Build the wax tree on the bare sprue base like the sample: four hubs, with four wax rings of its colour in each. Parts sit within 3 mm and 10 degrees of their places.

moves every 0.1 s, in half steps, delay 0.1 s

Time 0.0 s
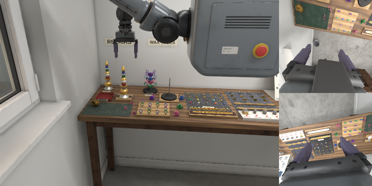C523 R590564525500600500401500510094e651452501 L485566530500600500599500489094e457474465

hold
R500496500 L500496500
R500488500e500488500 L500488500e500488500
R500478500e499476501 L500478500e499476501
R499468501e499466501 L500468500e499466501
R500460500e500460500 L500460500e500460500
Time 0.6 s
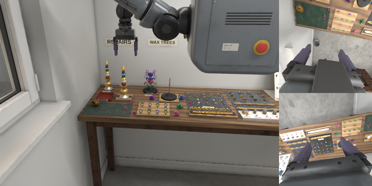C523 R590560525500600500401500510094e651449501 L485562530500600500599500489094e457472465

R500450500e503456497 L500450500e503454497
R500448500e504454496 L500448500e503454497
R500454500e501456499 L500454500e501458499
R500456500e501458499 L500456500e500458500
R500460500e500460500 L500460500e500460500
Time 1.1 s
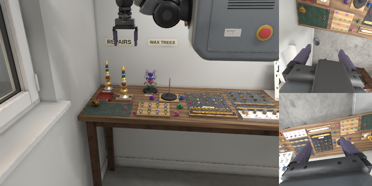C523 R590547525500600500401500510094e652438501 L486549530500600500599500489094e457460464

R500462500e500460500 L499462501e500460500
R500464500e499462501 L500464500e499462501
R500460500e500460500 L500460500e500460500
R500458500e500460500 L500458500e500460500
R500462500e500460500 L500460500e500460500
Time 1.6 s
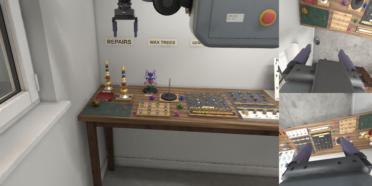C523 R590536525500600500401500510094e652426501 L485538530500600500599500489094e457449464

R500464500e499460501 L500462500e500460500
R500460500e500460500 L500460500e500458500
R500458500e500460500 L500460500e500460500
R500460500e500460500 L500462500e500462500
R500460500e500460500 L500462500e500462500
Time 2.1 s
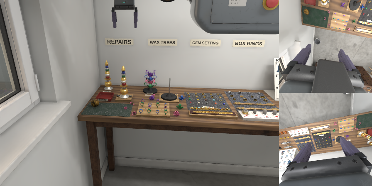C523 R590525525500600500401500510094e652415501 L485527530500600500599500489094e457437464

R500462500e499460501 L500462500e500460500
R500464500e499462501 L500464500e499462501
R500470500e497464506 L500470500e497466503
R500480500e497472506 L500478500e497474503
R500492500 Le499486501
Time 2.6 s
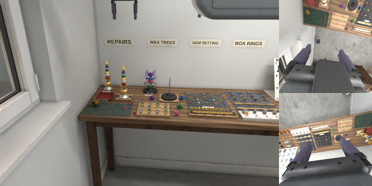C523 R590515525500600500401500510094e652405501 L485517530500600500599500489094e457427465

hold
hold
hold
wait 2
B500500502
B500500507
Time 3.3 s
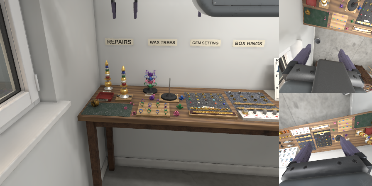C523 R590515525500600500401500510094e651403502 L485517530500600500599500489094e457425465

B501500513
B501500518
B501500524
B501499529
B502499535
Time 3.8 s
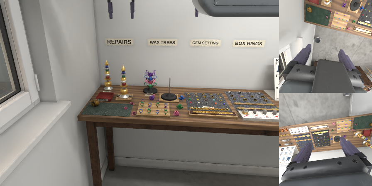C523 R585515526500600500400500505094e648403505 L481517524500600500600500495094e456425458

B502499540
B502500545
B502500549
B503499554
B503499558
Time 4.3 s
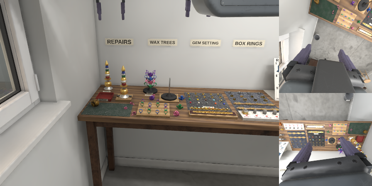C523 R573515525500600500401500489094e638403515 L470517507500600500599500511094e456425437

B503499562
B503500566
B503499570
B503499572
B504499575
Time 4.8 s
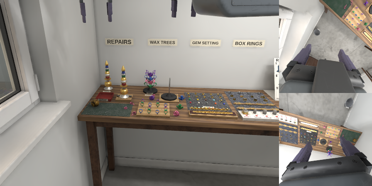C523 R554515520500600500406500465094e620403526 L459517478500600500594500535094e462425407

B504499578
B504499580
B504499581
B504499583
B504499584
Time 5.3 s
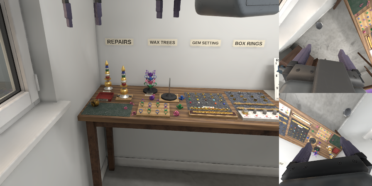C523 R534515509500600500421500439094e595403534 L456517440500600500579500561094e480425373

B504500584
B504500584
B504499583
B504499583
B504499583
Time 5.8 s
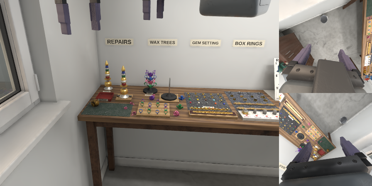C523 R517515490500600500445500417094e567403533 L465517400500600500556500583094e510425344

B504499582
B504499579
B504499576
B503499575
B503499573
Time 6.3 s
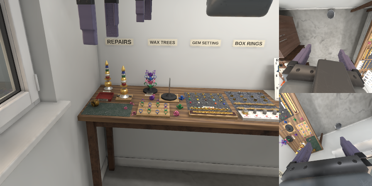C523 R508515468500600500473500404094e542403525 L486517366500600500527500596094e545425327

B503499569
B503499565
B503500561
B503500557
B503499553
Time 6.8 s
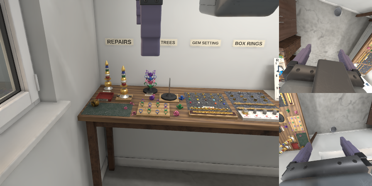C523 R505515448500600500499500400094e523403511 L510517344500600500502500600094e578425321

B503499549
B502499544
B502500539
B501500534
B501500529
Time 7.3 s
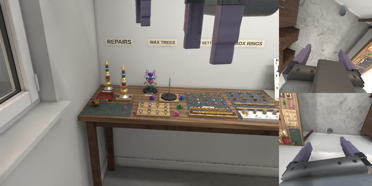C523 R506515434500600500517500401094e513403500 L530517332500600500483500599094e601425322

B501500523
B501500517
B501499511
B500499506
hold
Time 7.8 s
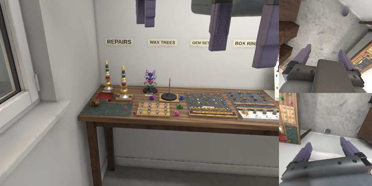C523 R508515428500600500525500403094e509403494 L540517328500600500475500597094e611425324

hold
hold
hold
hold
R503502497499500499500
R506504497497500494500
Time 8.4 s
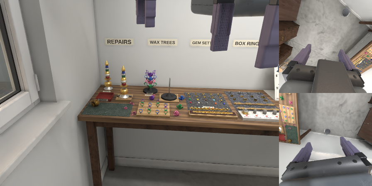C523 R508515428500600500525500403094e509403494 L540517328500600500475500597094e611425324

R508506494495500490500
R510508492494502489500
R512508489492502488500
R515510489492502485500
R515510487489502482500
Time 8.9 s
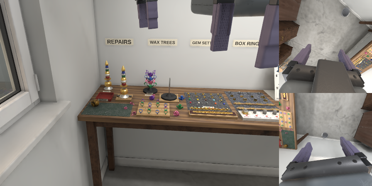C523 R511517425510599494524492403094e504406496 L541517328500600500475500597094e611425324

R516510485489504479500e456538522
R518510484488506478500
R519512482485506475500
R519512482484506472500
R516512482483508471500e452560535
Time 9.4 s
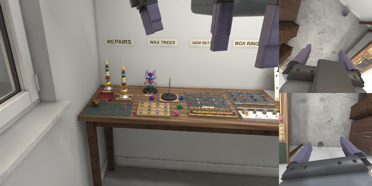C523 R516520421530594481516476404094e493416502 L541517328500600500475500597094e611425324

R515510484483512471500e452568541
R512510484483514468500e455574543
R510512482481514467500e458578546
R505514486481518467500e464584548
R502514489481520467500e470590551
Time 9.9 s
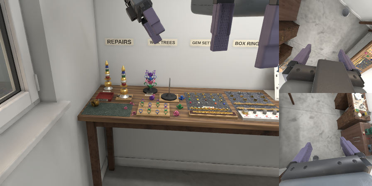C523 R519523416552576462494458409094e480435513 L540517328500600500475500597094e611425324

R497516492483522465500
R490520496483526465500
R486526501484528464500e492596566
R482532505486530465500e502604566
R476538511487532467500e512600567
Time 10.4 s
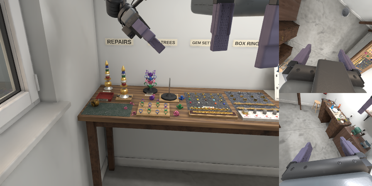C523 R517529415561549438459452422094e475460529 L540517328500600500475500597094e611425324

R476546521490534467500e522590568
R473552530493536466500e532586569
R472560537494538468500e542584573
R474570547497538470500e550578573
R479576556500540470500e557568571
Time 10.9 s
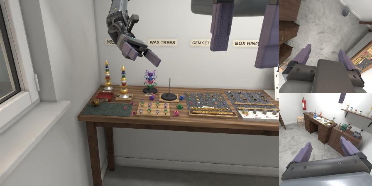C523 R510543423547526416423466447094e482485548 L540517328500600500475500597094e611425324

R483582566503540473500e564556572
R491588578507540474500e570546572
R497590589509540476500e574536570
R506590597513538477500e575524566
R514590607516538479500e575510563
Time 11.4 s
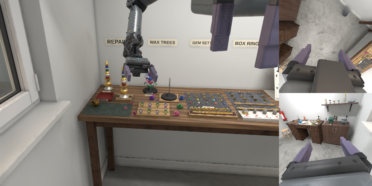C523 R507567444518523404403490479094e500500567 L540517328500600500475500597094e611425324

R521588614517536481500e574500559
R531584620520534481500e572492555
R540576625522532482500e569480552
R548568632525530485500e562470545
R553560635526528486500e556464540
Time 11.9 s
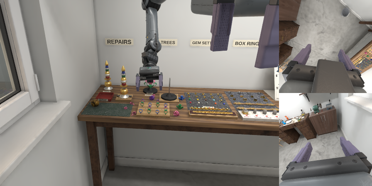C523 R515590477492540409401509512094e521499583 L540516328500600500475500597094e611425324

R557550633525524487500e551460536
R560540633526522489500e545456530
R560528633528520490500e539452525
R563518630528516490500
R561510626528514490500
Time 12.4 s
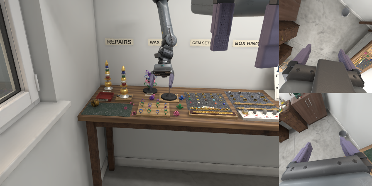C523 R532601514480563425408514536094e535487592 L541516328500600500475500597094e611425324

R557502619526512492500
R555494612525510493500
R553488605522508493500
R549486598522506493500
R543482593522504496500e499460501
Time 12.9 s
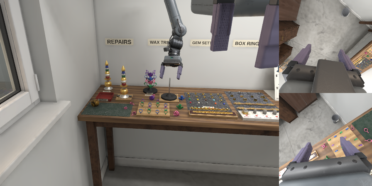C523 R548600546479580444413510548094e540473595 L541517328500600500475500597094e611425324

R537480585522500496500e497464497
R536482579521498495500e494466497
R530482571520498496500e493474496
R529482564518496498500e493478496
R524484557518496498500e497478497
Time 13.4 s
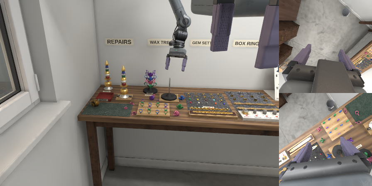C523 R558594568482591462413504549094e539464595 L541517328500600500475500597094e611425324

R519486547515496498500
R514488535510496498500
R511492524507498498500
R506496514
hold
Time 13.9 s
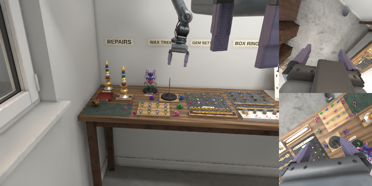C523 R563591578485595471412500547094e538459594 L540517328500600500475500597094e611425324

hold
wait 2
R500512497500500500460
R502528491499500501460
R506554484496500502460
R509578478496500502500
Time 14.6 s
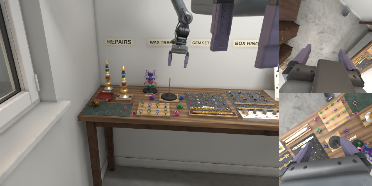C523 R563594578485594471412500547094e538462595 L540517329500600500475500597094e611425324

R510590474497500503460
R513592471497498503464
R515592468
R515590465497500500500
R517588464496500502500
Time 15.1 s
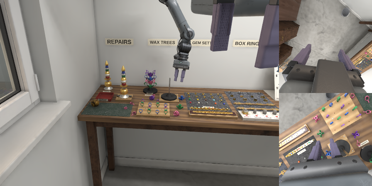C523 R566618570483593467411500546029e543487594 L540517329500600500475500597094e611425324

R517588464497500503500
R513582468497500503500
R507570474496500502500
R502550483
R498534487
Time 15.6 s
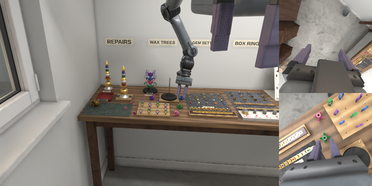C523 R569641561481591463411500546029e550510587 L541517328500600500475500597094e611425324

R497518494500500500500
R497506497
hold
R500500500
hold
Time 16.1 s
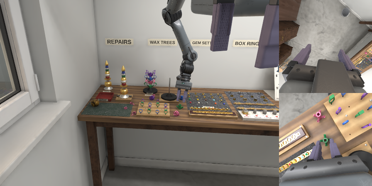C523 R569646559481591463411500546029e551514584 L540517328500600500475500597094e611425324

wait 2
R498512496
R497524492
R495526487
R495520490
R496510496
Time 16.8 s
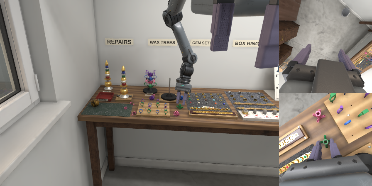C523 R568650558481591463411500546029e552518582 L541517328500600500475500597094e611425324

R499504499
hold
R501500499500500500487
hold
hold
hold
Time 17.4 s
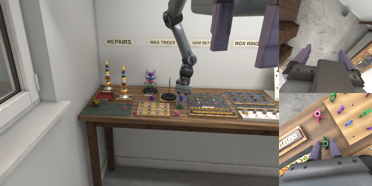C523 R568651557481591463411500546029e552519582 L541517328500600500475500597094e611425324

hold
hold
R500496503
R498476509500496500500
R494454519500490500500
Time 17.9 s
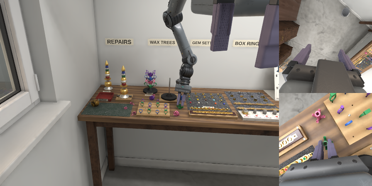C523 R568650557481591463411500546017e552518582 L541517328500600500475500597094e611425324

R485436540500486500500
R482426559500484500500
R476422568500484500500
R478420566500484500500
R480420563500486500500
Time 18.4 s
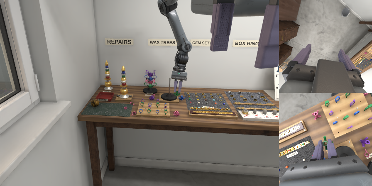C523 R563631571486591461406500533017e545501590 L540517328500600500475500597094e611425324

R479420565500486500500
R478422566499486499500
R476426568497486500500
R478446563499486501500
R482468556500486500500
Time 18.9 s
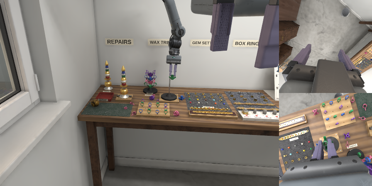C523 R558610589491591459402500520017e540478595 L540517329500600500475500597094e611425324

R486494536500490500500
R494512519500494500500
R500514503
R500506500
R500504500
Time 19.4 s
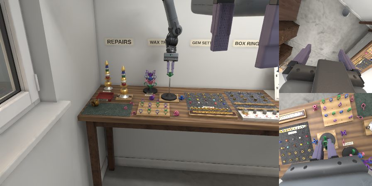C523 R555610596494591459401500513017e540477595 L540517328500600500475500597094e611425324

hold
hold
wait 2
R500506500
R500514500
R500518500
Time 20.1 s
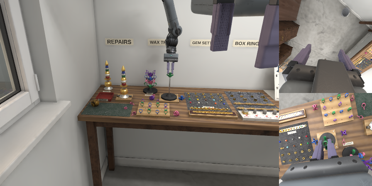C523 R555611596494591459401500513017e540478595 L540517329500600500475500597094e611425324

R500522500
R500536500
R501550499
R501568499
R500580500
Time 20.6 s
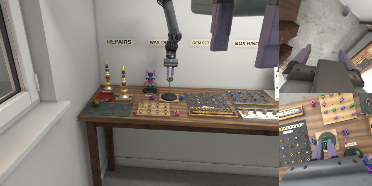C523 R555621596494591459401500513018e541487594 L540517328500600500475500597094e611425324

R500580500
R500572500
R500554500
R500536500
R499520501
